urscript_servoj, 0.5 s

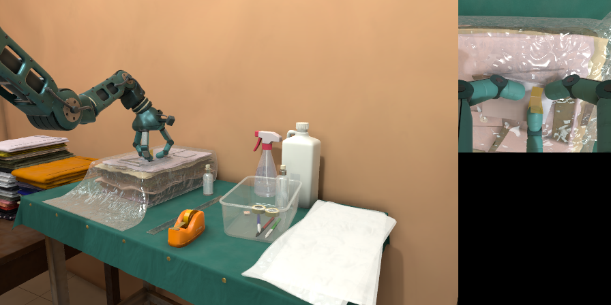R joints -19 44 65 -32 -81 -137, 636 117 116, 0 -7 -100, -88 48 -4, 25, tips 0 -21 137, 19 11 137, -17 10 135. Torso joints 628. Camera -76 -643 351, 81 54 -21, 55 -83 0
servoj([-0.3274, 0.7706, 1.1306, -0.5598, -1.4148, -2.3908])
rq_move(213)
set_thumb([0.000, -0.021, 0.137])
set_index([0.019, 0.011, 0.137])
set_middle([-0.017, 0.010, 0.135])
set_torso([0.628])

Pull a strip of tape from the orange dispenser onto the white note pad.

servoj([-0.3275, 0.7703, 1.1345, -0.5602, -1.4199, -2.3950])
rq_move(206)
set_thumb([0.000, -0.022, 0.137])
set_middle([-0.022, 0.013, 0.139])
